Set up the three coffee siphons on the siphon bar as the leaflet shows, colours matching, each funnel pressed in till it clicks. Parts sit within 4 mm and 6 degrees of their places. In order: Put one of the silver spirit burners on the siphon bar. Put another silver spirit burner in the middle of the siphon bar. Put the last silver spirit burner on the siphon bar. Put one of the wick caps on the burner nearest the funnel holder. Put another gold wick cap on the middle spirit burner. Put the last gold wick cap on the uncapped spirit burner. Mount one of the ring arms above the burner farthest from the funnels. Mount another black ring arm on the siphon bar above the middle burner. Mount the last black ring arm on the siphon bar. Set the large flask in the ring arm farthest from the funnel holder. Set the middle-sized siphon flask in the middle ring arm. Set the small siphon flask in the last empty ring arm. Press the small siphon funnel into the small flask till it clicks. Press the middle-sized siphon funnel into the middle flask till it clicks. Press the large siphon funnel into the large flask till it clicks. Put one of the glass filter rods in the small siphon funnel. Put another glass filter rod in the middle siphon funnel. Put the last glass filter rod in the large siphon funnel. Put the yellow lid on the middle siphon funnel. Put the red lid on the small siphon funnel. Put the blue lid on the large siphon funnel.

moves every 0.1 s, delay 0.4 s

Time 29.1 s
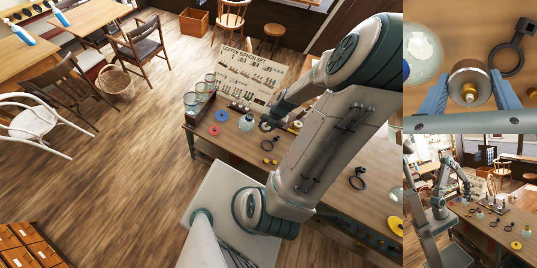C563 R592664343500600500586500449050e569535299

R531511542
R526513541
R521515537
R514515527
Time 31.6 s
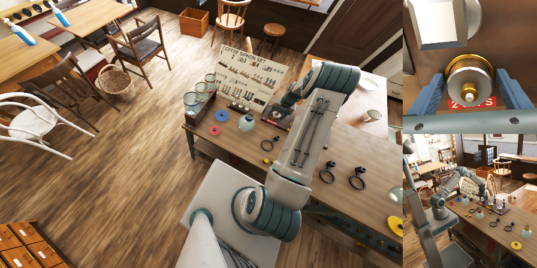C563 R620684375500600500586500448066e585565321

R497470492500498500500
R494474483501494499500
R490484473502488499500
R489493468503483498478
R488499468504481498500
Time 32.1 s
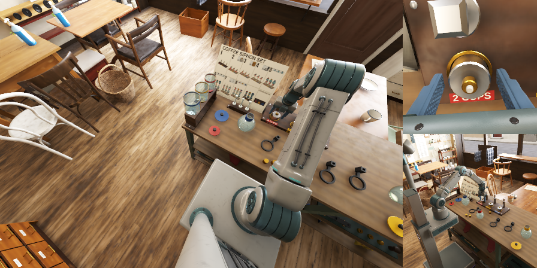C563 R620679374500600500586500449066e585562319

R489502470504481499500
R489503472503481500500
R490503473503480500500
R489502474504480500500
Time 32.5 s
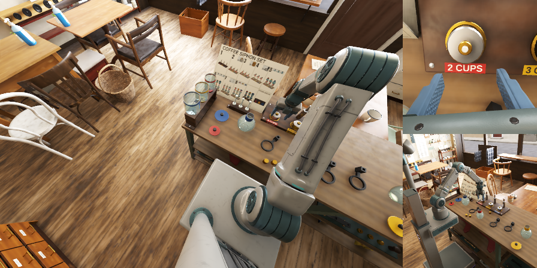C563 R616671363502600504594500466066e583548308

R489502474505481500500
R490503474504481500500
R490503475504481501500
R489503476504480501500
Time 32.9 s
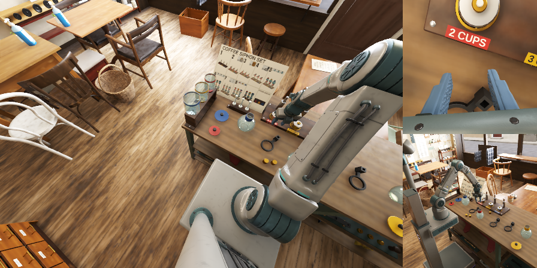C563 R612673351501599510600500494044e588542299

R490502475504481501500
R489502475504481502500
R489502474503481502500
R489503474503480503500
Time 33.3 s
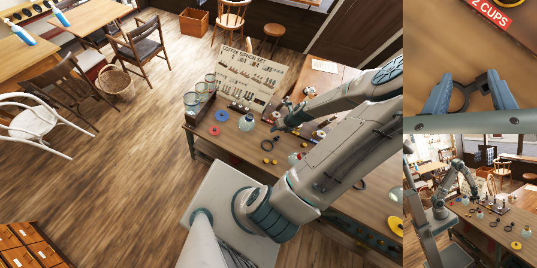C563 R607674341496599517598500522044e595539289

R488503473503480503500
R488503472504481503500
R488503470504481503500
R487503469503481503500
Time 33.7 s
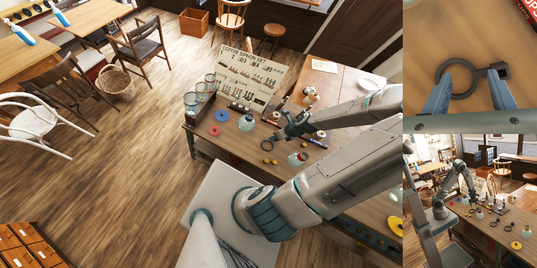C563 R603674331490598520589500545044e601538281

R487504467502481503500
R486505466502482504500
R487506469501486503500
R490507475501492502500
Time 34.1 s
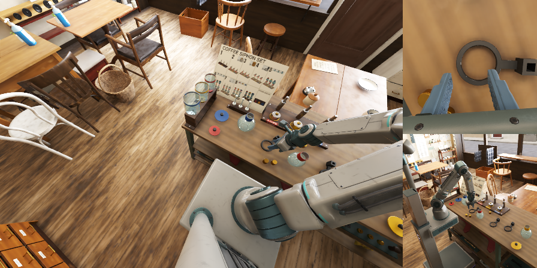C563 R597676318480596521570499571044e611540266

R494507485
R498504493
hold
hold
